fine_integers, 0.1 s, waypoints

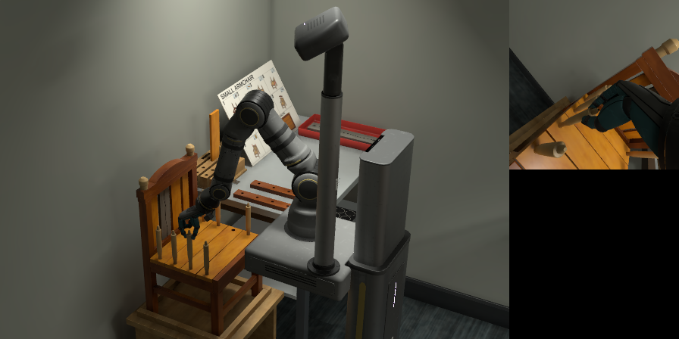R 443 68 371, 0 0 -100, 99 17 0, 5, tips 13 26 104, 13 51 105, 5 38 53. Base. Camera -818 1865 1782, 44 -77 -47, -87 -50 0
44265,6774,37085,-20197,-24018,8,525,1321,2647,10439,1333,5070,10506,548,3792,5304,0,0,0

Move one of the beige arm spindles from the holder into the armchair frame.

44265,6774,35085,-20240,-23942,-11,0,1462,3853,10095,1481,3962,10097,546,3800,5305,44,26,1
